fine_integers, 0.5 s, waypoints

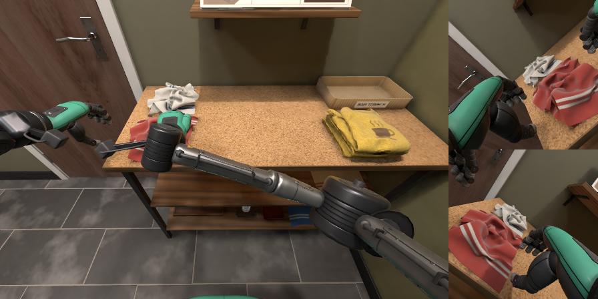R 528 139 897, 37 4 -93, 92 13 37, 49, tips 15 15 124, 21 79 125, 4 79 125, -13 80 122, -28 81 109. L 539 339 916, 37 -8 -93, -91 19 -38, 50, tips 15 -14 125, 21 -79 125, 4 -80 125, -13 -80 122, -28 -82 109. Base. Head 0 38. Camera 159 0 1257, 68 0 -74, 0 -100 0
52787,13898,89683,18729,21586,4070,4852,1460,1518,12389,2136,7854,12521,385,7886,12528,-1278,7963,12169,-2768,8073,10903,53871,33893,91597,-18058,22254,-4319,5005,1525,-1426,12478,2088,-7906,12546,417,-7956,12545,-1288,-7966,12193,-2755,-8161,10912,0,0,0,-3,6615

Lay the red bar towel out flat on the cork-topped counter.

51706,14277,80734,19972,19681,4121,4287,1534,1707,12451,2081,7613,12571,386,7582,12517,-1279,7705,12168,-2767,7933,10905,53802,33886,91647,-18052,22250,-4327,4986,1539,-1407,12478,2126,-7873,12563,420,-7962,12541,-1285,-7971,12189,-2749,-8179,10909,0,0,0,-10,6613
